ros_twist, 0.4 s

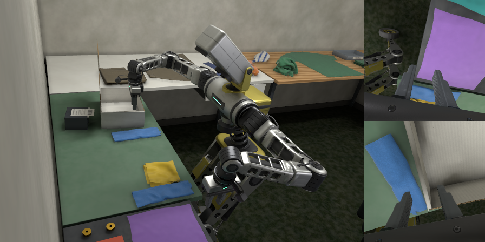R 396 -341 140, 0 0 -100, -14 -99 0, 45. L 329 423 165, 0 -17 -99, 100 -1 0, 31. Base. Camera 790 1038 895, -38 -78 -50, -92 38 11

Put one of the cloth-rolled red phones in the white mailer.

right_twist: {linear: {x: 0.000, y: -0.001, z: -0.012}, angular: {x: 0.00, y: 0.00, z: 0.00}}
right_gripper: {position: 0.040}
left_twist: {linear: {x: 0.000, y: 0.000, z: 0.000}, angular: {x: 0.00, y: 0.00, z: 0.00}}
left_gripper: {position: 0.031}
cmd_vel: {linear: {x: 0.000, y: 0.000}, angular: {z: 0.000}}
